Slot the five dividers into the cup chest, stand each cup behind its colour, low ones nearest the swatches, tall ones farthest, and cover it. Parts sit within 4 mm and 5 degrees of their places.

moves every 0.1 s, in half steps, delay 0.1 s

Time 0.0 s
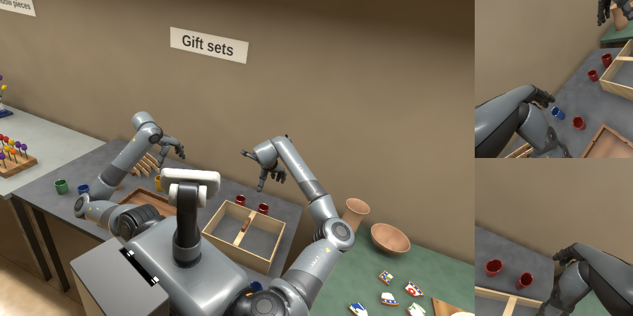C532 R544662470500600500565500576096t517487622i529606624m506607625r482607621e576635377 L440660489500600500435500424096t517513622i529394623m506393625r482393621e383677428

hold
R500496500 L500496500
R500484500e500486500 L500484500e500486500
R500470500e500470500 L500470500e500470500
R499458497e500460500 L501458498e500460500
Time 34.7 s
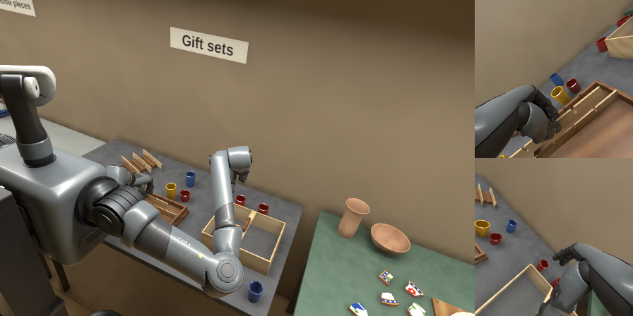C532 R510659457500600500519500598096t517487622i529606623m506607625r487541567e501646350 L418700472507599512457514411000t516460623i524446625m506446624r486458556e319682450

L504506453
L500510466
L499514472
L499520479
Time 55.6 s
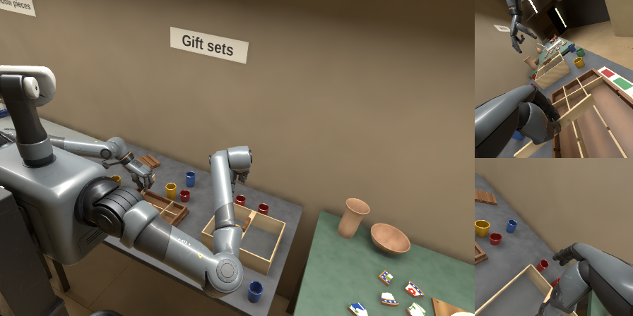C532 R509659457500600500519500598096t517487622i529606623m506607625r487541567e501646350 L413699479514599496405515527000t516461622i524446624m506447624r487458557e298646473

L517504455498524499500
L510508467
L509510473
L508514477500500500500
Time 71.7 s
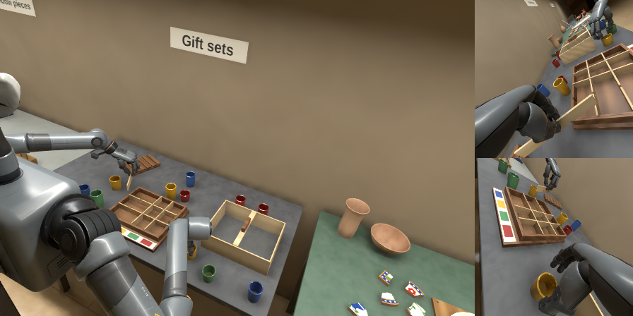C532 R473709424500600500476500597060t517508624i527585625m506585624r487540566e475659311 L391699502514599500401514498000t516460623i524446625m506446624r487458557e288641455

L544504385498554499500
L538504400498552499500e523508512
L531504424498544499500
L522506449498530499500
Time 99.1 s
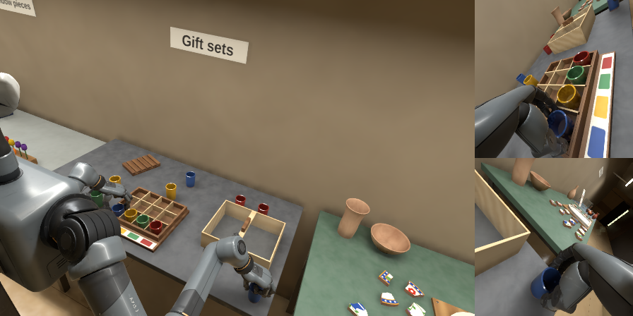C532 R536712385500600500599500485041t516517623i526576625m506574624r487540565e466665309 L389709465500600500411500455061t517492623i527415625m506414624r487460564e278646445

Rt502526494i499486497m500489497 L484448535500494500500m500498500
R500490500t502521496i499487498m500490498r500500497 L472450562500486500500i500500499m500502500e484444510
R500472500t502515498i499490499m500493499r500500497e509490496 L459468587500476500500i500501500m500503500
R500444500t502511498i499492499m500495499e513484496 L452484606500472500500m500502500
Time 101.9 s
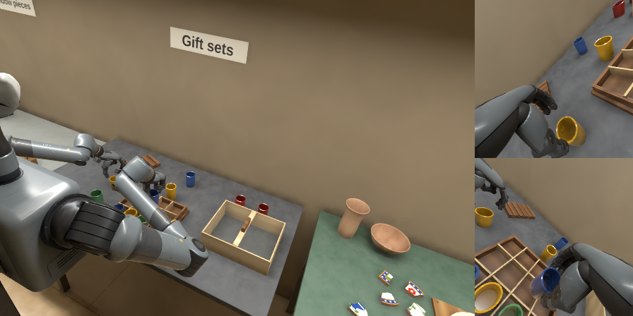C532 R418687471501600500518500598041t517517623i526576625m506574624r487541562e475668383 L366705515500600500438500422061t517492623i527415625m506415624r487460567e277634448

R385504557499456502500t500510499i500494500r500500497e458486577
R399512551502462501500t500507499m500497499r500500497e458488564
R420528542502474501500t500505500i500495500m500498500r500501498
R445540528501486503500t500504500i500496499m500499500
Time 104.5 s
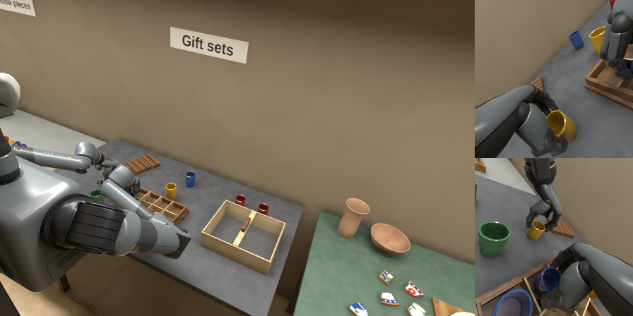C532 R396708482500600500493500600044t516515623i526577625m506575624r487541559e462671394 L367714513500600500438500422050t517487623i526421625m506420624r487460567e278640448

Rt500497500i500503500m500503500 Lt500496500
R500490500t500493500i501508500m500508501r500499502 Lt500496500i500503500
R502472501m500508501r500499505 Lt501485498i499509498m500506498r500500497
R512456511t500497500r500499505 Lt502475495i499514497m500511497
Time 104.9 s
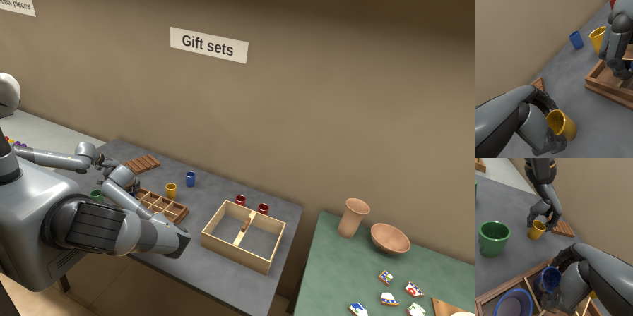C532 R396707482500600500493500600055t516510624i527583625m506581624r487541561e463670394 L367714513500600500438500422044t517484623i526424625m506424624r487460567e278640448

R535446532503504499500i500501500r500500504e518474518 Lt502479496i499512498m500509498r500500497
R560452554504506500500r500500503 L500490500t502482496r500500497
R584474573504510500500 L500472500t502486498i499509499m500506499r500500497
R597492582506510501500 L500444500t502491499i499507499m500504499r500500497
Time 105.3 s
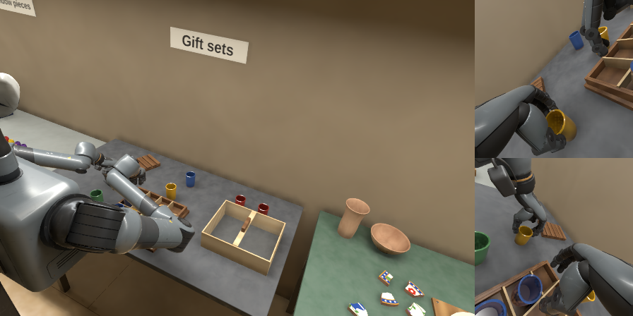C532 R406697490500600502496498600060t516509623i527585625m506585625r487540566e466665398 L367712513500600500438500422041t516482623i526424625m506426624r487460563e278638448

R601500587509510500500 L501416498t501493499i500506499m500503499r500500497
R600498586509512500500e510472519 L515404485t501495500i500505500m500502500
R600500586507512499500 L544410460500504500500t501496500i500504500m500501500r500499498
R600500586507510499500 L569436437500510500500t501496500r500498500
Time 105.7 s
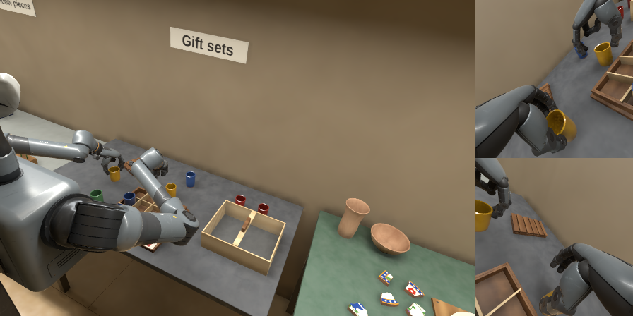C532 R430696511501600507505493600060t516509624i527585625m506585625r487540567e468659402 L371693509500600500437500423043t517484624i526425625m506426624r487460559e276630448

R600500586509510500500 L587468424500514500500t501497500i500503499m500499500r500499502e528514524
R594502583510510498500 L596490415500514500500t500497500r500500503e541528530
R584508573508510497500 L598496411500514500500r500501503e551542531
R565514557507508499500 L595498412500514500500t500495500m500502500e560546531
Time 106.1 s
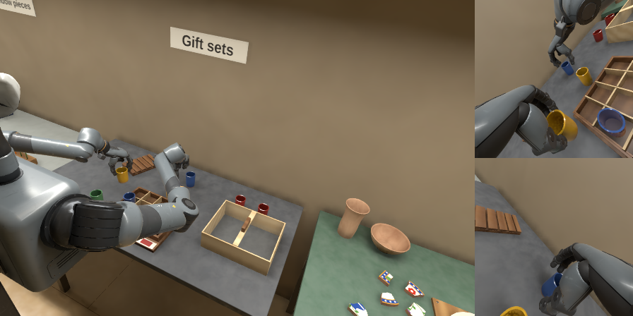C532 R449697527501599511512488599060t516509624i527585625m506585625r487540567e464652410 L388688494500600501430500428044t517485624i526425625m506425625r487459561e284636454

R537522533 L595498414498516499500t501490499i500505499m500504499r500500499
R516522513503502499500 L586508421498514499500r500500497
R504512505 L568528439500510500500t501492499
L544542460500506500500t501494499i500504500m500501500r500499498
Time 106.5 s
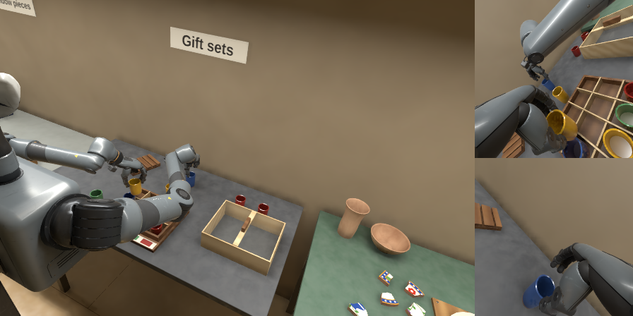C532 R456701534502599514515486598060t516509624i527585625m506585625r487540567e460651413 L407689476500600500423500436043t517484624i526425624m506426624r487459560e298646459

L519542481t501495499
L503532495r500499500
L498516499t500496500r500500501
Li500504500m500501500r500500502
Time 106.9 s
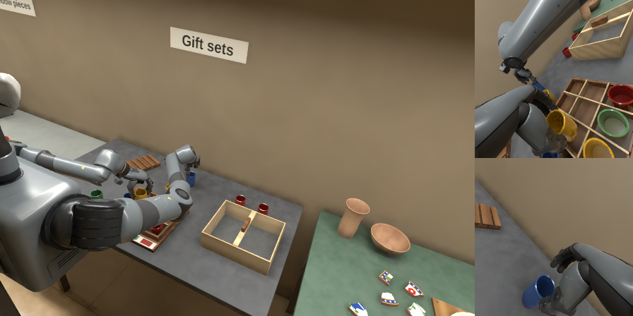C532 R456701534502599514515486598060t516509624i527585625m506585625r487540567e460651414 L411697472500600500422500437043t517484623i526424625m506425625r487458559e301650458

R501500498 Lr500501502
Li500503500
R500504500 L500506500t501497500r500501501
R501512503 L498522499m500500499r500500502
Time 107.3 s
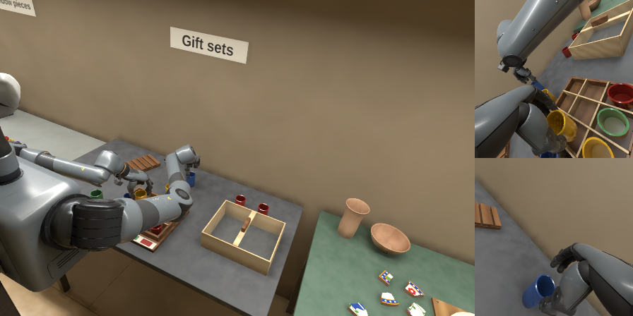C532 R456701534502599514515486598060t516509624i527585625m506585625r487540567e460651413 L411697472500600500422500437044t517485624i526424625m506425625r487459561e301650458

R503520504 L499538497t500498500i500502500
R502526501 L498546499i500502499r500500502
R500526500 L500544500t500497499e501512494
R501524498 L500532500t501494499i500503499m500501500
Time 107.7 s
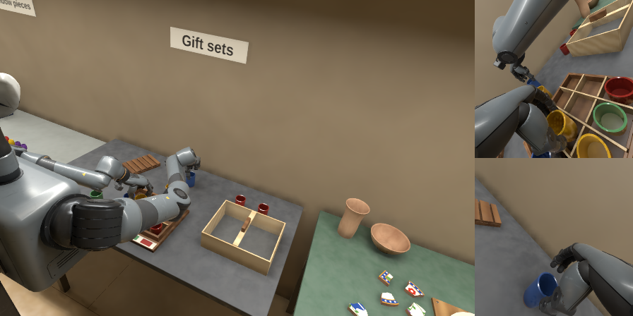C532 R457706534502599514515486598060t516509624i527585625m506585625r487540567e458652414 L411707472500600500422500437044t516485624i526424625m506425624r487459564e301654456

R500516500 L500516500t501491499i500505499m500502500r500500499
R498508499 L498508499t501488498i499507499m500505499r500500497
Lt501487498i499508499
L498502499t501489498r500500497
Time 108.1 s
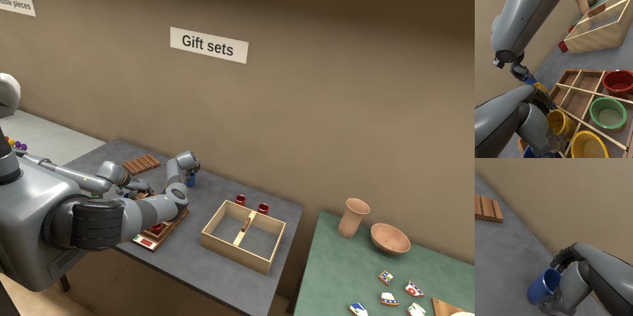C532 R456708534502599514515486598060t516509624i527585625m506585625r487540567e457653414 L411709472500600500422500437042t517483623i526424625m506426624r487459562e301654456

Lt501490499i499507499m500504500r500500497
Rt501505500i500496500m500495500 Lt500495500i500504500m500502500r500500499
R500500500i499491500 Lt500499500i500501500m500501500r500500501
R500502500t500505500i499491500m500495500 Lt500501500i500499500m500499500r500500502
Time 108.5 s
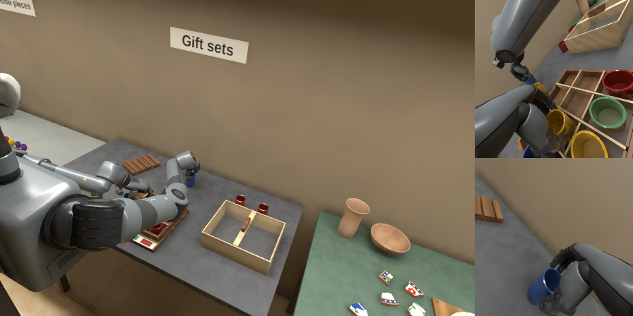C532 R457709534502599514515486598053t517512624i527581625m506581625r487540567e457653414 L411709472500600500422500437043t517484623i526424625m506425624r487459560e301654456

Rt500504500i500495500m500495500 Lt500501500i500498500m500498500
Rt500504500i500498500m500496500 Lt500502500i500498500m500498500
Rt500499500i500498500m500499500 Lt500503500i500498500m500497500
Rt501511499i499492499m500495499r500500499 L500490500t500507500i501493500m500492500r500500502
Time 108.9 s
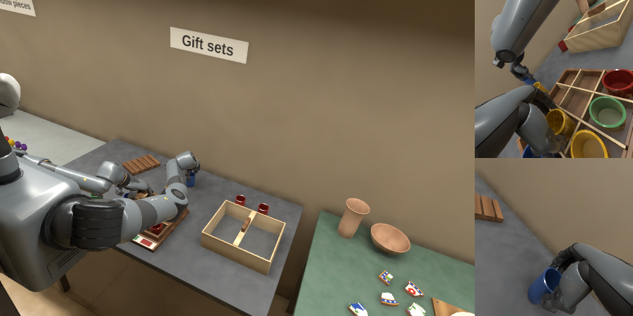C532 R456709534502599514515486598045t517515624i526577625m506577625r487540567e457653414 L411709472500600500422500437047t517485623i526422625m506423624r487459561e301654456

Rt502524495i499486497m500490497r500500497 L500472500r500500504
Rt502528493i499485496m500488496 L492450503r500500504
Rt502521496i499488498m500493498r500500497 L471430508m500498500r500500503
R500490500t502517497r500500497 L442434517500490500500r500500502
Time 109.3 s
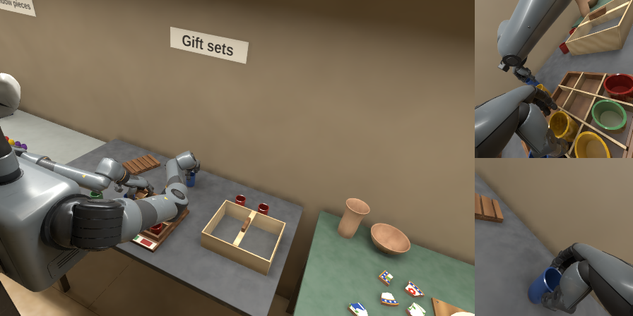C532 R457709534502599514515486598041t516517623i526575625m506574624r487540564e457653414 L409702473500600500422500437060t516491623i527415625m506416624r487459565e298650457

R498470499t502512499i499490499m500495500r500500497 L406464530500470500500
R496444498t501508499i499492499m500497500r500500497 L383492538500458500500e416460458
R494416495t501504500i500494499m500499500r500500497 L375504541500458500500e415450451
R477410484500494500500r500501498 L375508541500460500500e419440449
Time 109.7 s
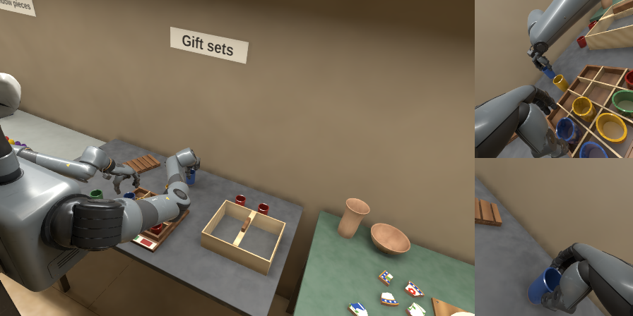C532 R456701534502599514515486598042t516516624i526575625m506574624r487540560e461650413 L389695480501600500438500422060t516492623i527415625m506415624r487459566e280640449

R443428459500486500500i500496500m500501500r500501500 L373508540500462500500
R415456438500480500500t501505500r500501502e541514465 L370508538502464501500
R400480428499476502500t501504500 L367508534502464501500
R393496424497474501500t501503500i500496499r500500503 L368508533500464500500
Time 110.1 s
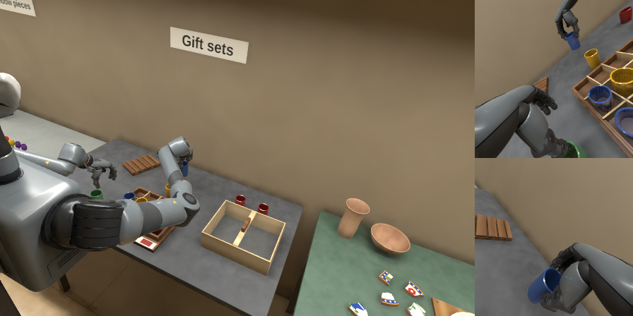C532 R443687524501599515504485599044t516515624i526575625m506575625r487541560e469653406 L361697488500600500463500407060t516492623i527415625m506415624r487459566e266623437

R391502423497474501500 L369508531500462500500
R392500426499476502500i500497499r500499502 L368508528500462500500
R392502426499476502500r500499502 L370508525500464500500
R401508430498476499500t501507499i500496499m500499499r500500501e498518487 L379508520502466501500
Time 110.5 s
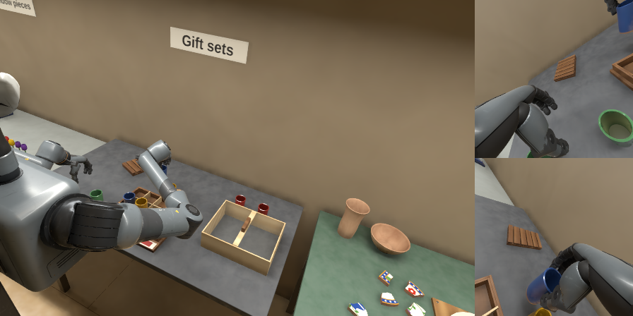C532 R419687508498599514486486598044t517514624i526575625m506575624r487541563e470659401 L332699495501600500490500401060t516492623i527415625m506415624r487459566e264601428

R416518440498478499500t501508499i500495499m500498499r500500499e496516491 L395512515500466500500
R441526458499486502500t501509499r500500497e494516490 L421518513500474500500
R468534479499494502500i499494499m500498500r500500497 L453528507
R489530494r500500497 L481526501
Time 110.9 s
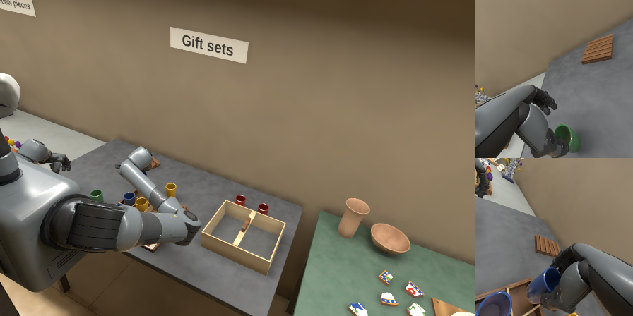C532 R403691497496599514473486595043t517515624i526575625m506574624r487541562e469662399 L312703498500600500511500401060t516492623i527415625m506415624r487459566e265595426

R498516499
Rt500507499r500501498
Ri500495500
Rt500506499m500499500 L501500498
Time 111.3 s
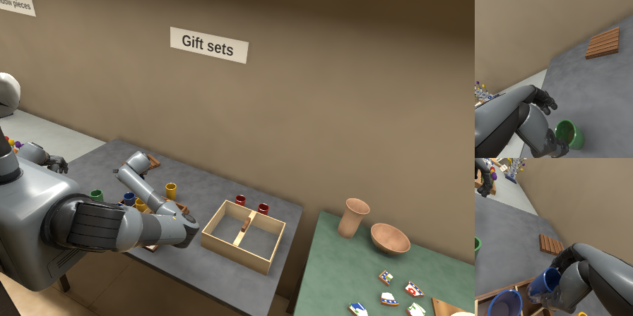C532 R403694497496599513473486595043t517515624i526575625m506574624r487541559e468663398 L310705498500600500511500401060t516492623i527415625m506415624r487459566e264597426

R500506500499500497500r500500501 L499504497
R497520501499500493500t501505500i500496499 L498514490499498502500
R496534500497500492500t501504500m500499500r500500502 L499522488
R498542499498500495500m499500500r500500502 L502528492500500500500
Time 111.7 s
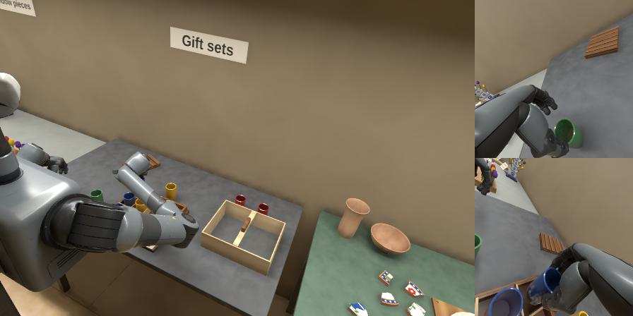C532 R402698497500599512472488595043t516515624i526575625m506574624r487542560e467664399 L310708496499600500512500401060t516492623i527415625m506415624r487459566e264599427

R498538499r500499503 L501530498
R501528498t501507500m500499500r500499501 L501528498
R500516500t501508499i500495499 L500520500
Rt501508499m500498499r500501498
